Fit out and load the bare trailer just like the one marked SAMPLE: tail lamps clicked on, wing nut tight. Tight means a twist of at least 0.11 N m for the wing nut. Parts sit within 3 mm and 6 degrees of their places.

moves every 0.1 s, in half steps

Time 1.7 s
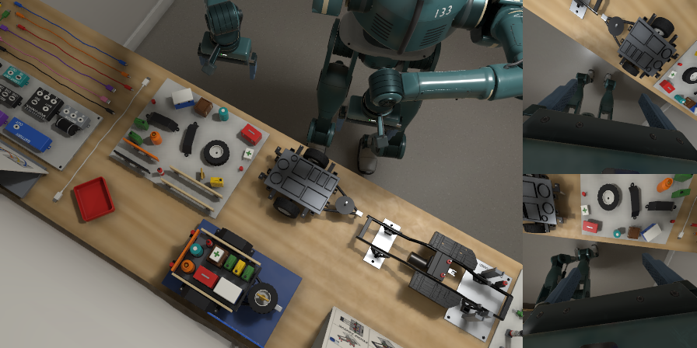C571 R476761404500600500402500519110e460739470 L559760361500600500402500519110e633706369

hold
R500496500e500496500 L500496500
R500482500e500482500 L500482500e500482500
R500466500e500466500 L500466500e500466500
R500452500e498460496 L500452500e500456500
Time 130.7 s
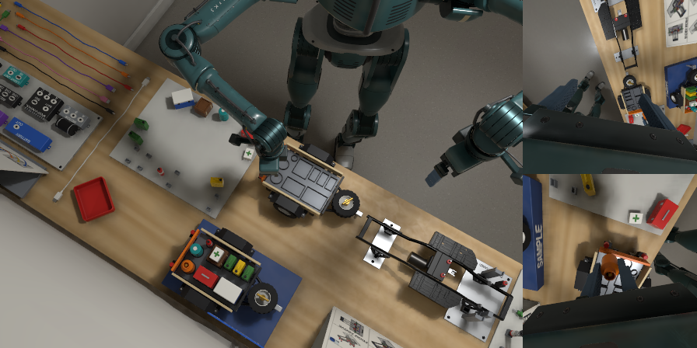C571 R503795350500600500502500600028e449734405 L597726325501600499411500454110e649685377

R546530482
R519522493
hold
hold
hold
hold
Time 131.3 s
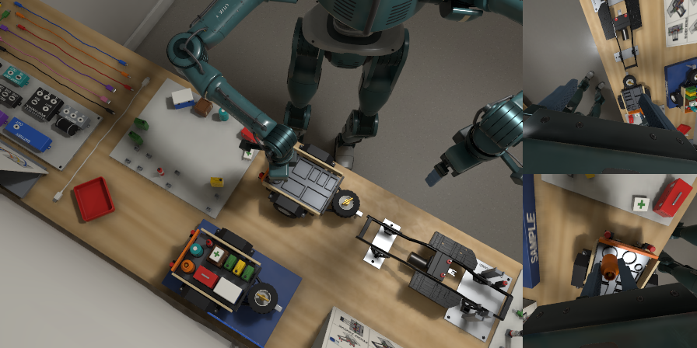C571 R507799348501600500502500600028e453736401 L597726325501600499411500454110e649685377

R499524499
R497546500501500499500
R499546501
R500530500
R500514500
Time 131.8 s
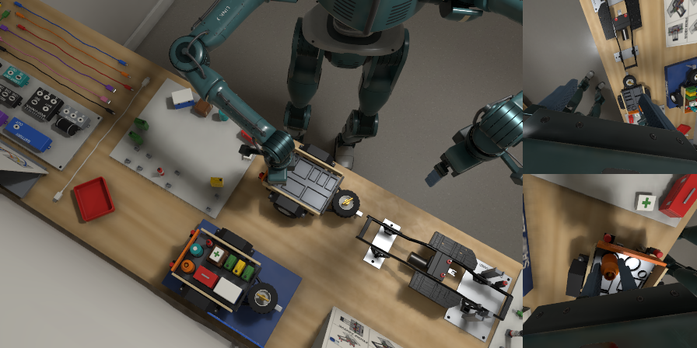C571 R506806348501600500502500600028e454740401 L597726325501600499411500454110e649685376

hold
hold
hold
R500502500500500500514
R500502500500500500509
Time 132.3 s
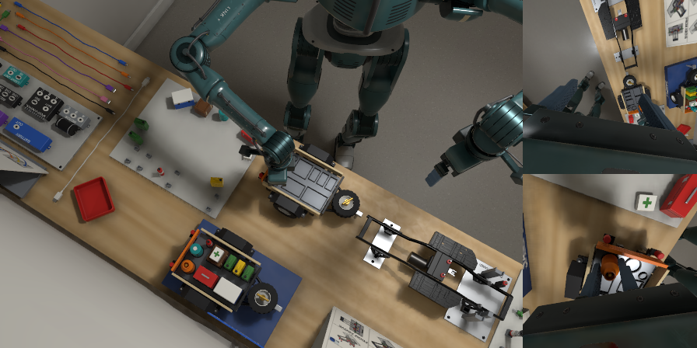C571 R506807348501600500502499600034e454740401 L597726325500600499411500454110e649685377

hold
hold
hold
hold
R500476500
R499454501
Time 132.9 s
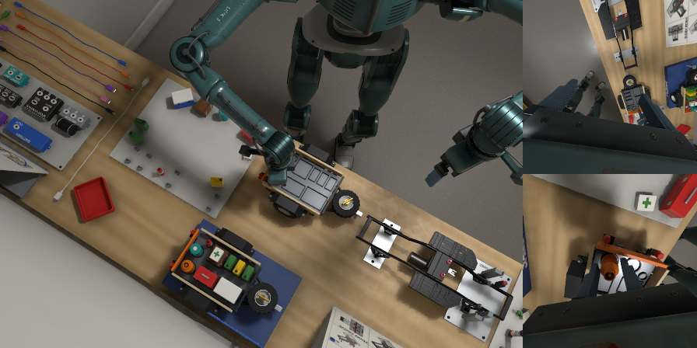C571 R506806348501600500502500600037e454740401 L597726325501600499411500454110e649685377

R488448513500498500500
R472458531500494500507
R447470557500480500500e448474556
R428482578501466501500e436472579
R418492590501456501500
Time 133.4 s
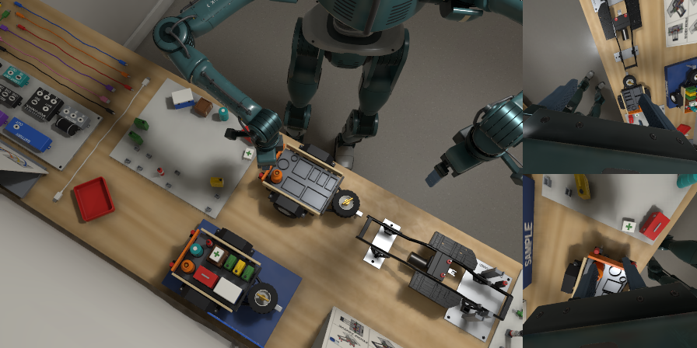C571 R496796359501600500488500599044e443733412 L597726325500600499411500454110e649685376

R417498594501452499500
R415500596501450499500
R414500595501452501500
R414500595501452501500
R415502593500452500500
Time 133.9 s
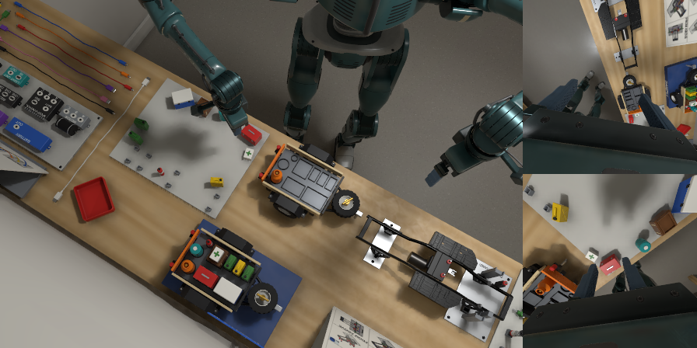C571 R474795384500600500447500585044e431727444 L597726325500600499411500454110e649685377

R417510594500450500500
R419520591500450500500
R427540582501454499500
R439558566500462500500
R461562541501476501500
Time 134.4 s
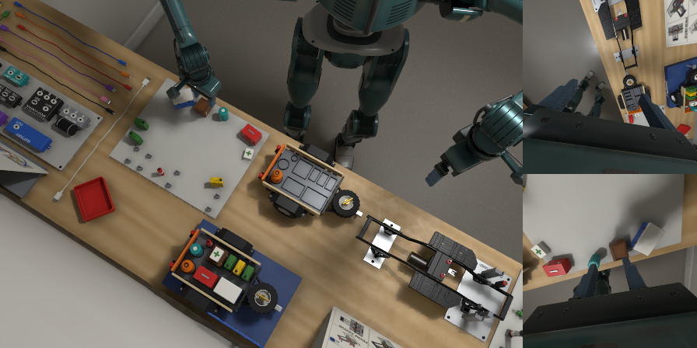C571 R453803406501600499417501556044e432717472 L597726325500600499411500454110e649685377

R483554519501488501500
R495532506
hold
hold
hold
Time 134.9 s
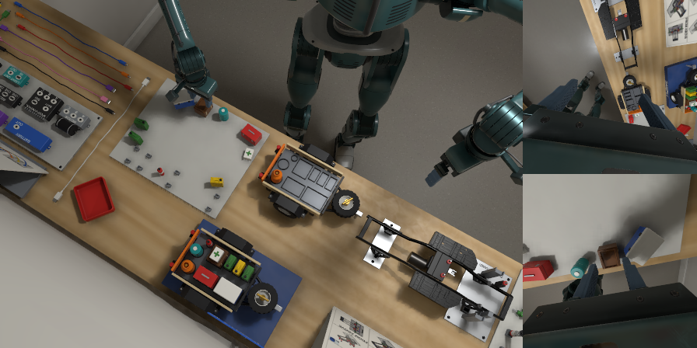C571 R451811409500600500414500551044e432718471 L597726325500600499411500454110e649685377

R501524499
R501548499
R500554500
R499542499
R500524500
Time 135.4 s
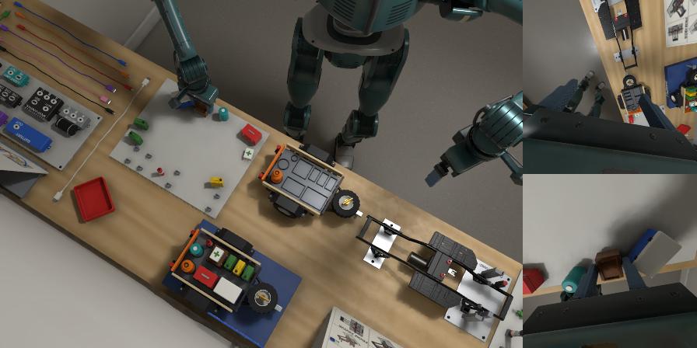C571 R451821409500600500414500551044e431721466 L597726325501600499411500454110e649685377

hold
hold
R500500500499500499460
R500500500500500500460
R499500501500500500460
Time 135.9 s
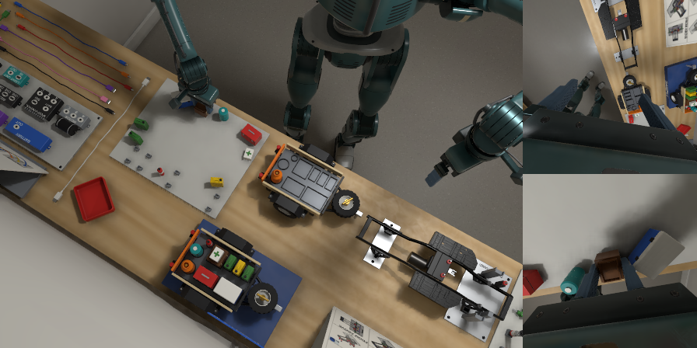C571 R451821409500600500414500551039e430721465 L597726325501600499411500454110e649685377

R500500500500500500490
R500500500500500500490
R500500500500500500490
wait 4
R500474500
R501446499
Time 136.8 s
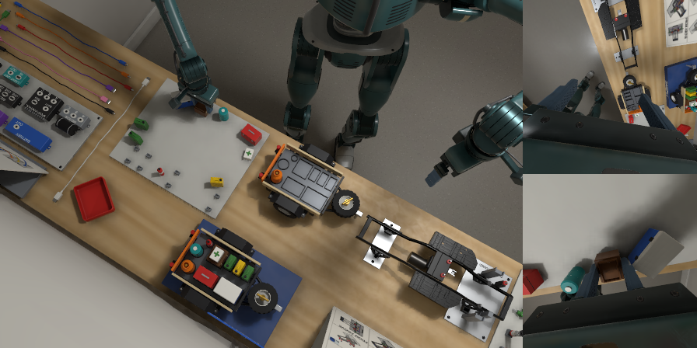C571 R451820409500600500414500551039e431720466 L597726325501600499411500454110e649685377

R504416496
R512398489e508486539
R534398474
R558412455
R580440443
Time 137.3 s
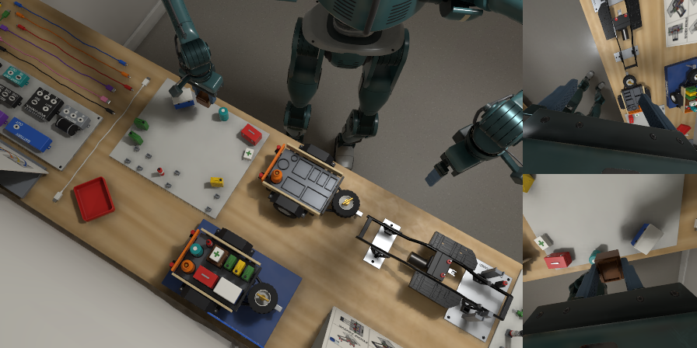C571 R458796404500600499414501552039e431718470 L597726325501600499411500454110e649685376

R591464433
R598482429
R600494426
R600500426
R599500427e530526366
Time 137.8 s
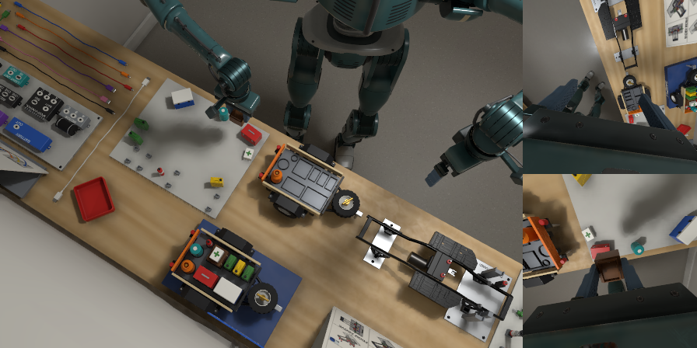C571 R483791385501600500414501552039e432728439 L597726325501600499411500454110e649685376

R598498429
R599498427
R600500429
R599502427
R596504430
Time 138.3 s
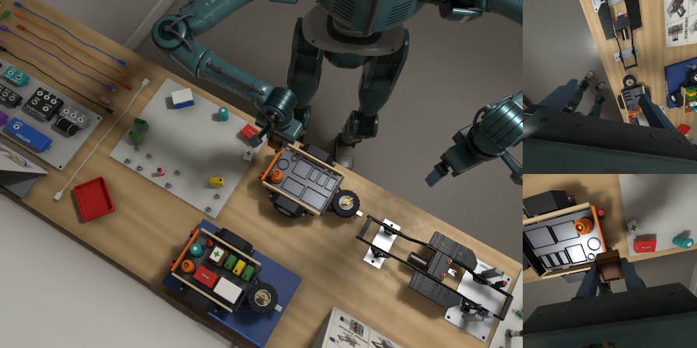C571 R510791366501600500414501552039e447733407 L597726325501600499411500454110e649685377

R589508435
R569512449
R545516467
R522512484
hold
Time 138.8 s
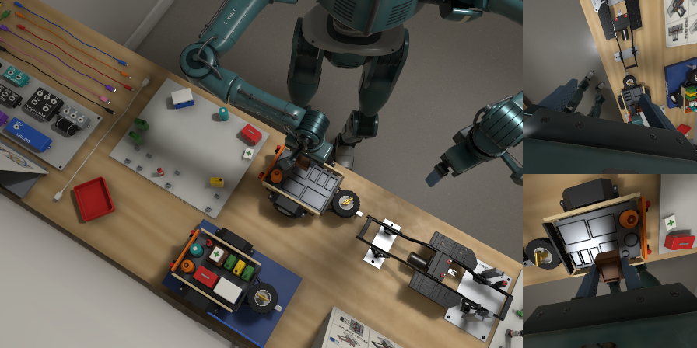C571 R526794355501600500414501552039e461737394 L597726325501600499411500454110e649685377

hold
hold
hold
hold
R497524500e501504501
R497548500500502500500e502514504
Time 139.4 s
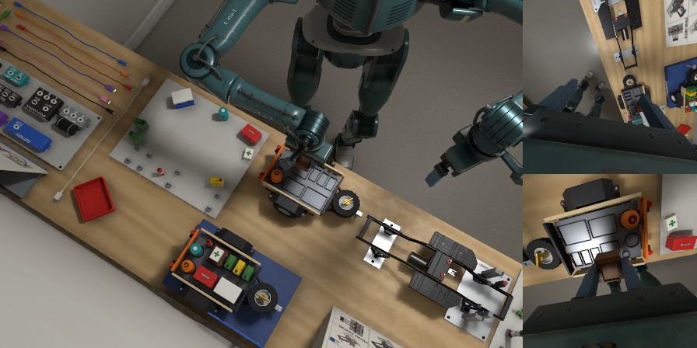C571 R526795355501600500414501552039e461737394 L597726325500600499411500454110e649685377

R499562501
R500556500
R500544500
R500526500
R500512500
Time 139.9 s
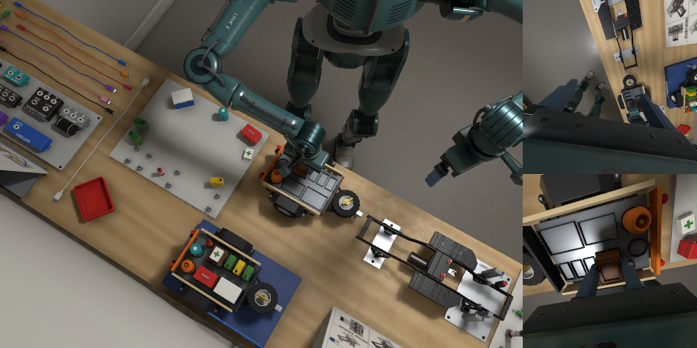C571 R525808355501600500415501552039e462743395 L597726325501600499411500454110e649685376

R500504500
hold
hold
R500502500500500500514
R500502500500500500509
hold
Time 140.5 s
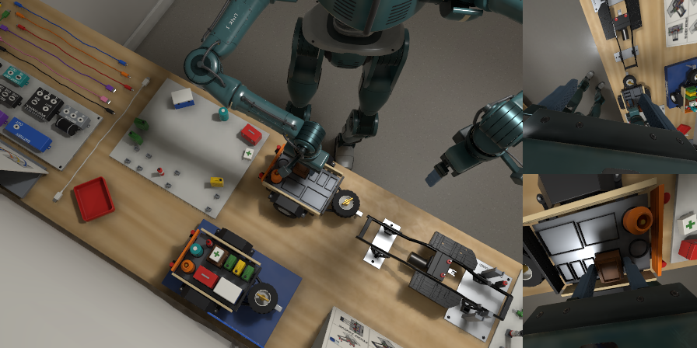C571 R525809355501600500415501552048e462743395 L597726325501600499411500454110e649685376

hold
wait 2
R500474500
R497450503500498500500
R485442511500492500500
R470452525500480500500
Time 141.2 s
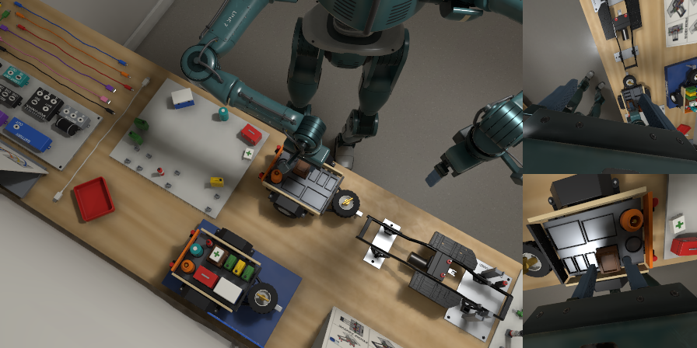C571 R524801356501600500414501550048e460739396 L597726325500600499411500454110e649685376

R457466537500460500500
R448480544501440501500e451476540
R444492549501430501500e451478547
R444496549500430500500e450480554
R444500549500430500500
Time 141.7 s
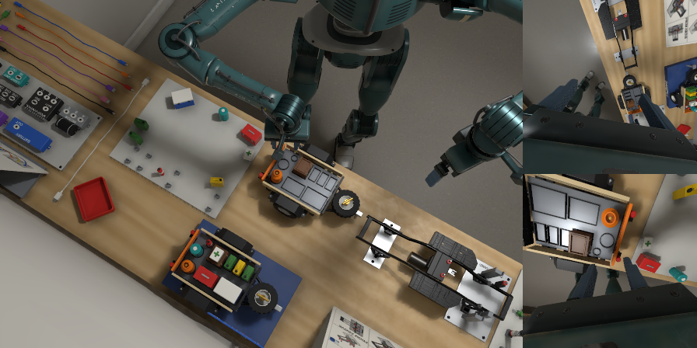C571 R511796367501600500400501501048e447734407 L597726325500600499411500454110e649685376

R442500548501430501500
R442502548501430501500
R445506547501430501500
R445514547500428500500
R448520544501432499500
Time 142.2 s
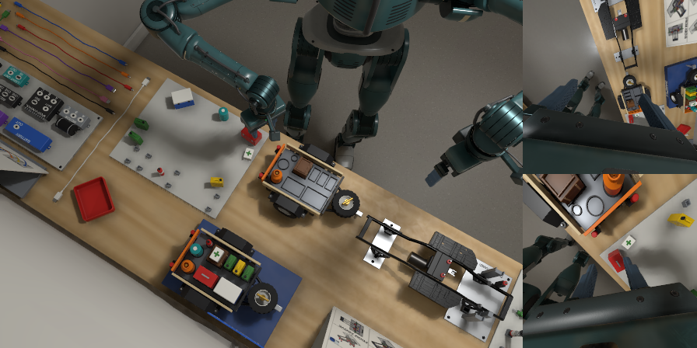C571 R496797380501600499419500441048e436730425 L597726325500600499411500454110e649685377

R457530537503450500500
R470536525500470500500
R487526512
R496510504500496500500
hold
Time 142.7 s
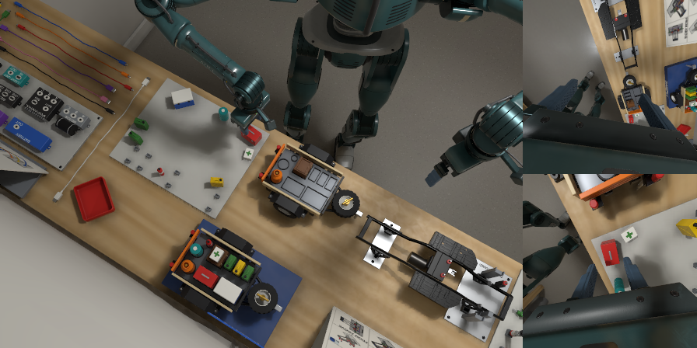C571 R489803386501600500437500422048e433731433 L597726325500600499411500454110e649685376

hold
R499522499
R497544500
R499560501501502501500
R500562500e506514484
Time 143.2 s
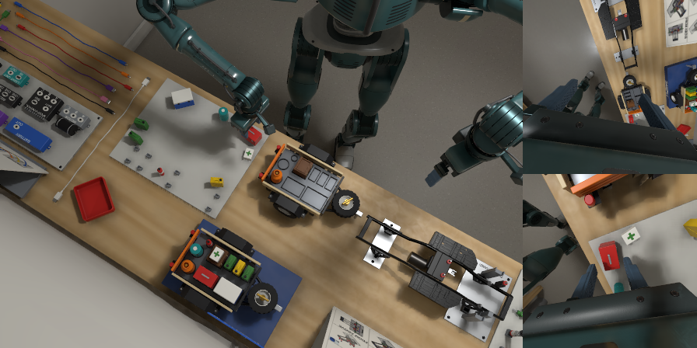C571 R488811386500600501437501422048e434733432 L597726325501600499411500454110e649685377

R500554500
R500542500
R500524500
hold
R500500500
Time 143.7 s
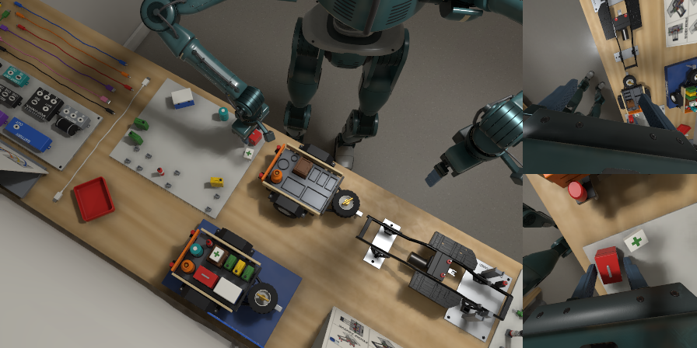C571 R488820385500600501437501423048e435736429 L597726325501600499411500454110e649685376

R501500501500500500460
R501500501500500500460
R500500500500500500460
R500500500500500500462
hold
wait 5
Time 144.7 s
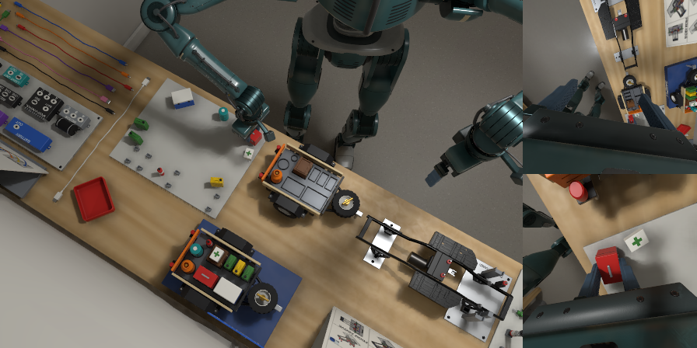C571 R488820386500600501437501423033e435736429 L597726325501600499411500454110e649685376

R500476500
R500446497
R505416491500496500500
R514400481500494500500
R527400460500494500500
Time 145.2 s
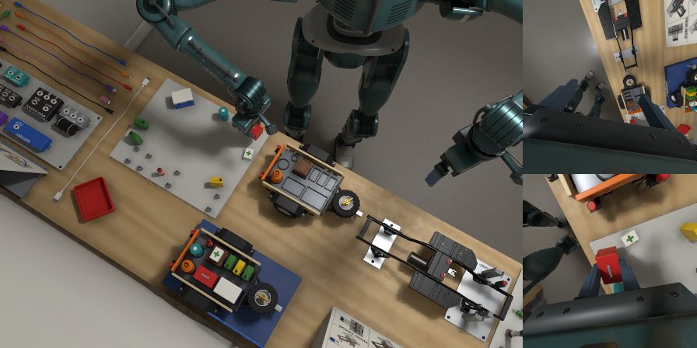C571 R490804384500600500438500421033e434731430 L597726325501600499411500454110e649685376

R540412439501492501500
R553438419501492501500
R562462405500492500500e552490399
R568484402500492500500
R569496401500492500500
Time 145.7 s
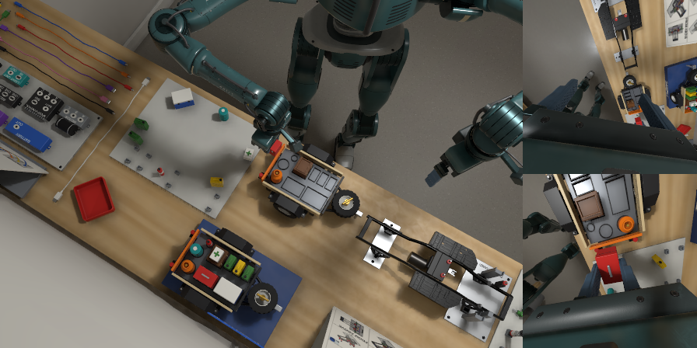C571 R504790363500600501444501417033e445728408 L597726325501600499411500454110e649685376

R568504402500492500500
R562508408499494499500
R547512429497496500500
R530516454
R514512478
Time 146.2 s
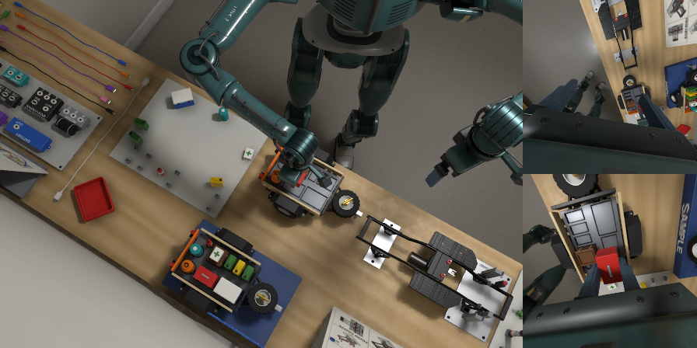C571 R518792343500600502448502414033e463731391 L597726325501600499411500454110e649685376

R504506493
hold
hold
hold
hold
R499524501
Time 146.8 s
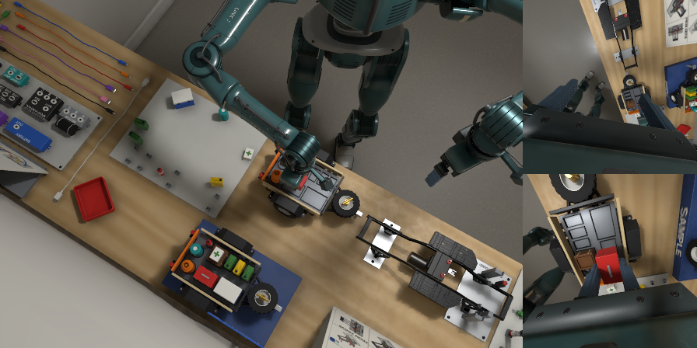C571 R519793342500600501448501414033e463731391 L597726325501600499411500454110e649685376

R499548501
R499562501e504520501
R500558500
R500544500
R501526499
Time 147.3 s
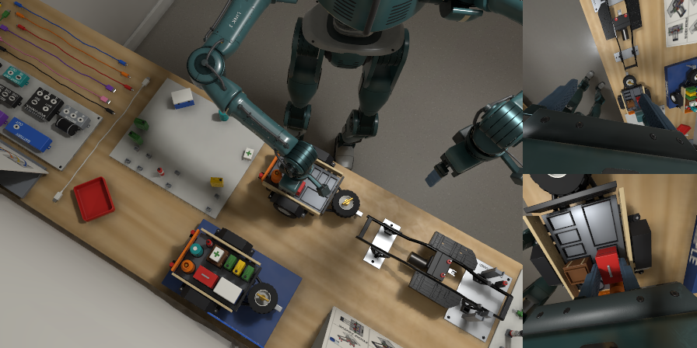C571 R519806342500600501448501414033e465736391 L597726325501600499411500454110e649685376

R500512500
R500504500
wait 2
R500502500500500500514
R500502500500500500509
hold
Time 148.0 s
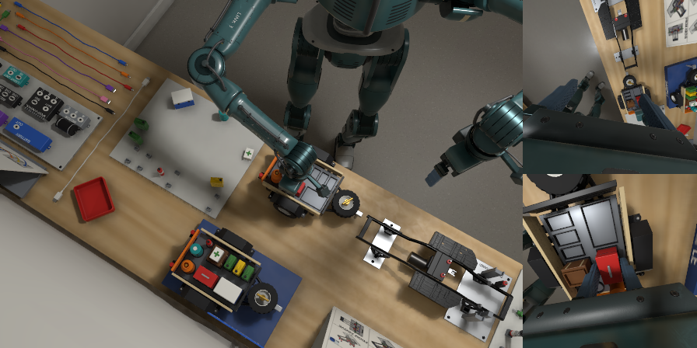C571 R519807342500600501448501414041e465737391 L597726325501600499411500454110e649685377

hold
hold
hold
R500476500
R496454502
R479448503
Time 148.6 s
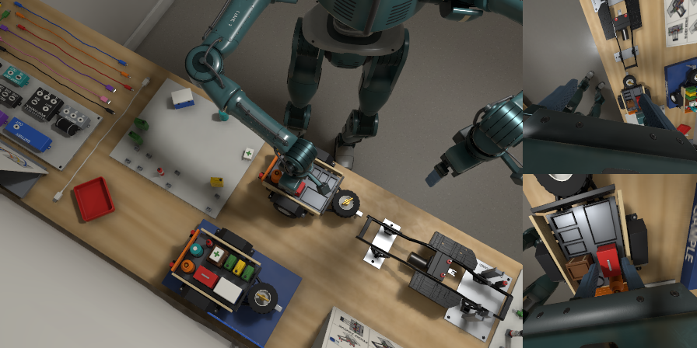C571 R518801342500600501448501414042e464735391 L597726325500600499411500454110e649685376

R457458507503500500486
R420472512
R392484517500500500500
R376492519
R375496521e440484565
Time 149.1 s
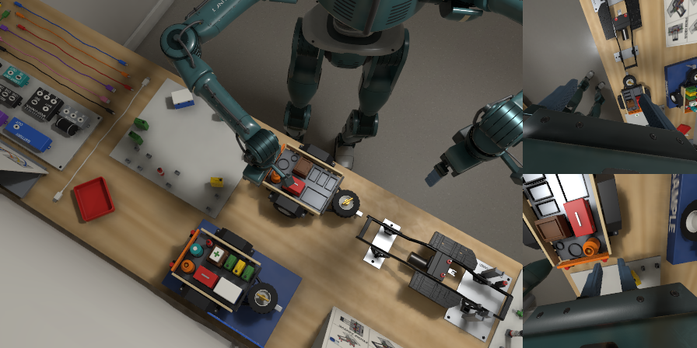C571 R493796346500600501448501415028e450731403 L597726325500600499411500454110e649685376

R374500519e446484567
R374500519e454488564
R374500519e461492562
R374500519500500500500e468494557
R374500519e473490551
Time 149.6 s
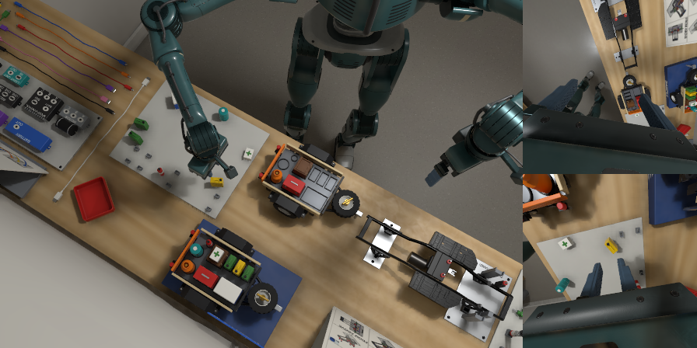C571 R460796351501600501448501414028e438728419 L597726325500600499411500454110e649685376

R371502519
R374508519
R378520518
R390544515
R407562514
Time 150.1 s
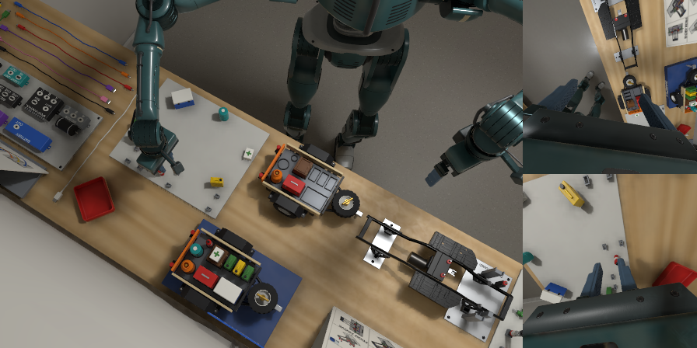C571 R428802355501600501448501415028e435729427 L597726325500600499411500454110e649685377

R444566509
R475556504497500500500
R494532500
R500510500
hold
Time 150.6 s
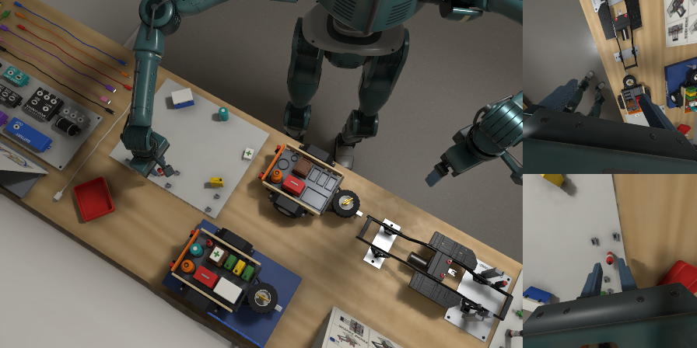C571 R422811356501600500448500414028e436733426 L597726325500600499411500454110e649685377

hold
R500516500
R499532501501502501500
R499536501
R500528500
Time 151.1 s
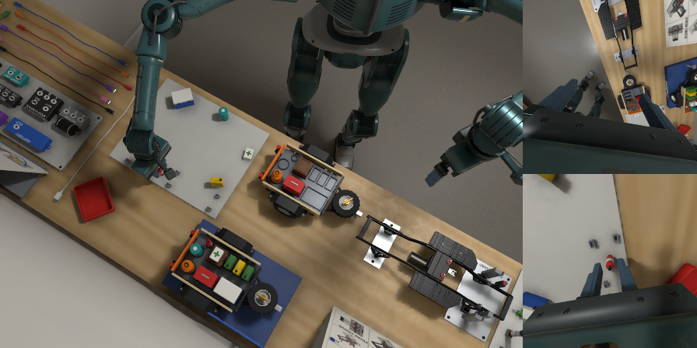C571 R422817356500600500447500415028e437735425 L597726325501600499411500454110e649685377

R500514500
hold
hold
R501500499500498500472
hold
R500500500
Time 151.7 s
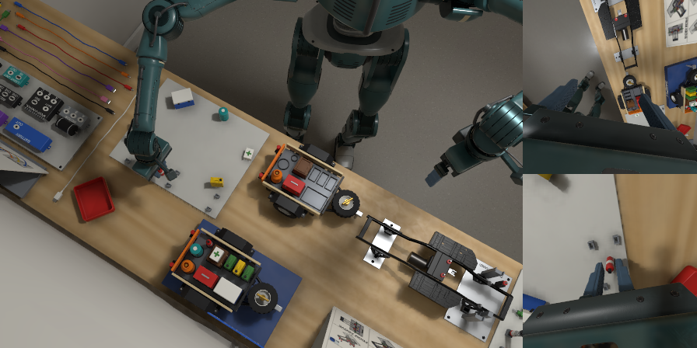C571 R422818356500600500448500415017e437736424 L597726325501600499411500454110e649685377

hold
hold
hold
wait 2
R500474500e495482503
R503444500
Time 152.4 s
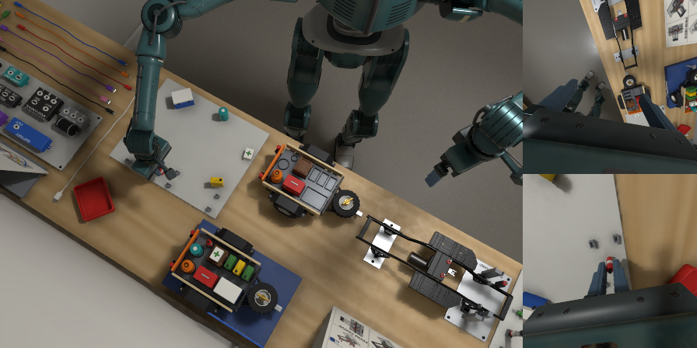C571 R422815356500600500448500414012e437735425 L597726325501600499411500454110e649685377

R516414500
R533400502
R560404505
R585422506
R608450507
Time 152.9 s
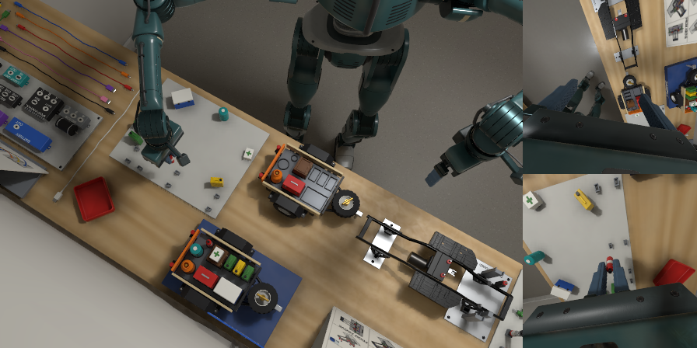C571 R437792357500600500448500414012e433727431 L597726325501600499411500454110e649685377

R621472508
R625490509e505492483
R627498508
R629500507
R627500508
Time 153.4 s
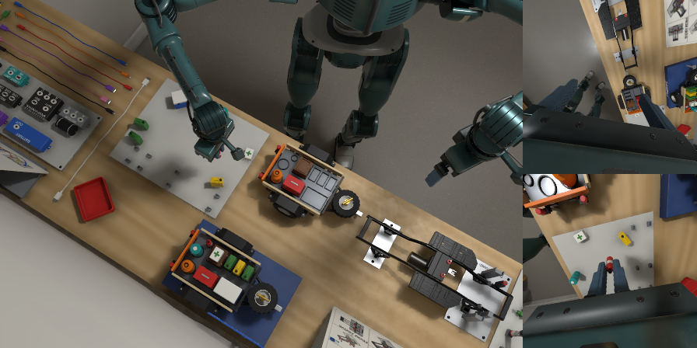C571 R470790360500600500448500415012e435726426 L597726325501600499411500454110e649685377

R624500508
R624502508
R625502509500500500500
R625502509e544504429
R621504508
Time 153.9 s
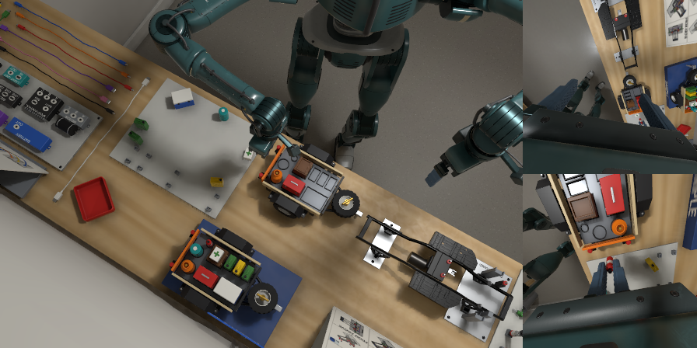C571 R503790362500600501448500415012e444728410 L597726325501600499411500454110e649685377

R614506507
R588512506
R558516503
R528512501
hold
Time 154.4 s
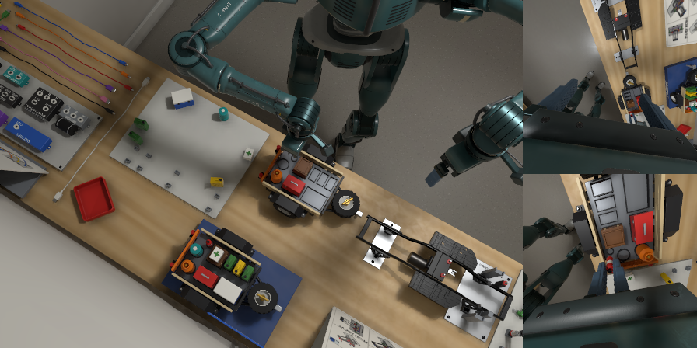C571 R520793363500600501448501415012e455732398 L597726325501600499411500454110e649685377

hold
hold
hold
R499522501
R499542501
R499552501
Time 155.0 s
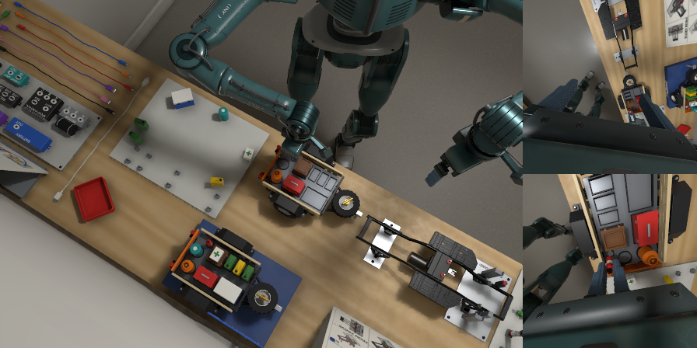C571 R520799363500600501448501415012e455734398 L597726325501600499411500454110e649685377

R500546500
R500536500
R500524500
hold
hold
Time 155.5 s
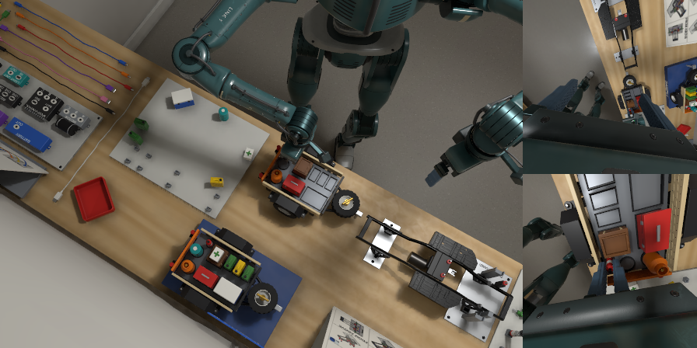C571 R520805363500600501448501415012e456738399 L597726325501600499411500454110e649685377

hold
R500500500500500500514
R500500500500500500509
hold
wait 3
R500480500
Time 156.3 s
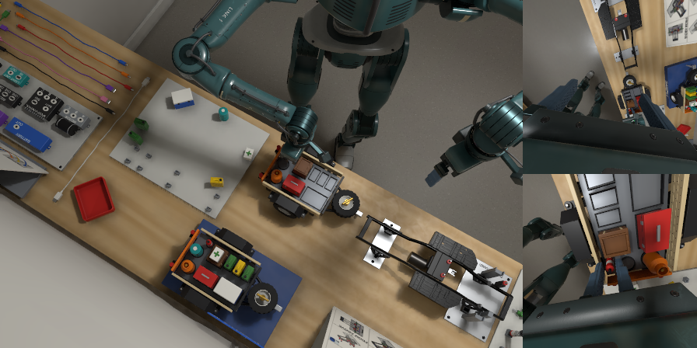C571 R520805363500600501448501415021e456738399 L597726325501600499411500454110e649685377

R497460500
R482456511e482472511
R464466529500500500520
R436478548
R418486563
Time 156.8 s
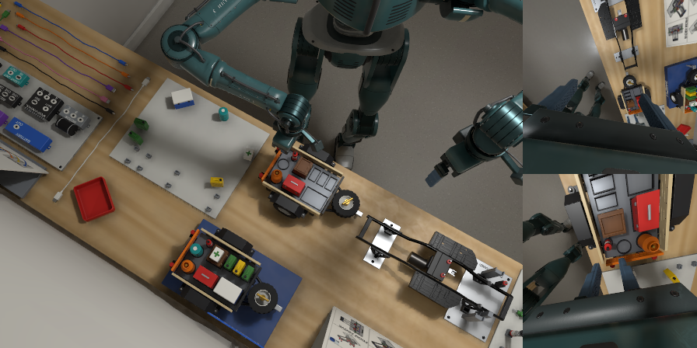C571 R512797369500600500448500415036e448732406 L597726325500600499411500454110e649685376

R407492570
R404496573
R404500573
R405504571
R405512571
